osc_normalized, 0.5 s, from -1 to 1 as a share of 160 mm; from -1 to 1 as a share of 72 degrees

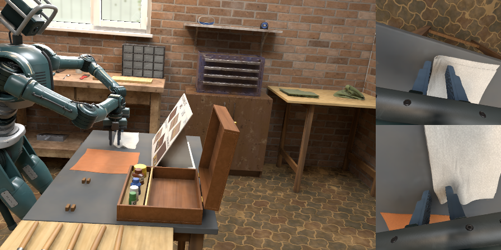R 426 69 822, -1 0 -100, 99 11 -1, 26. L 435 279 823, 1 0 -100, 100 -4 1, 26. Base. Camera 521 -1559 1404, 15 95 -28, 99 -14 7

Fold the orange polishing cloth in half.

[-0.041, -0.170, 0.302, -0.003, 0.005, -0.020, 0.47, -0.028, -0.176, 0.303, -0.002, -0.001, -0.011, 0.47, 0.000, 0.000, 0.000]
